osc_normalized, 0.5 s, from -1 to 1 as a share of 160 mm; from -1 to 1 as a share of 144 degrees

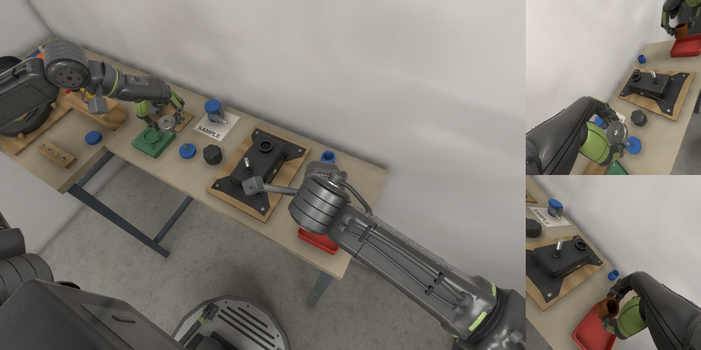R 457 -89 129, 1 0 -100, 97 25 1, 29, tips 15 22 124, 24 68 126, 6 65 125, -10 42 56, -22 41 51. L 454 294 177, 0 0 -100, -86 51 0, 37, tips 15 -19 124, 24 -71 126, 6 -71 125, -11 -43 56, -22 -42 51. Base. Camera 200 -170 664, 41 32 -85, 50 -86 -8

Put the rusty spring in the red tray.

[-0.032, -0.249, -0.292, 0.000, 0.000, 0.000, 0.71, 0.005, 0.047, -0.024, -0.003, -0.028, -0.007, 0.001, -0.024, -0.009, 0.000, 0.000, 0.000, 0.000, 0.000, 0.000, 0.000, -0.003, 0.000, 0.000, 0.000, 0.000, 0.55, 0.000, 0.000, 0.000, 0.000, 0.000, 0.000, 0.000, 0.000, 0.000, 0.000, 0.000, 0.000, 0.000, 0.000, 0.000, 0.000, 0.000, 0.000]
